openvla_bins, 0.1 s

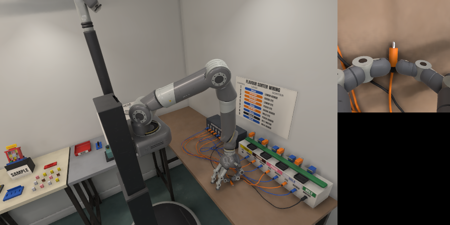R 363 401 1028, 10 98 19, -98 13 -13, 6, tips 0 -17 158, 30 94 176, 0 13 160, -30 99 174. Base. Camera 882, -14 -88 -45

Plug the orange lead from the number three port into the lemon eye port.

128 128 128 128 128 128 22 128 128 128 128 128 128 128 128 128 128 129 128 128 128 128
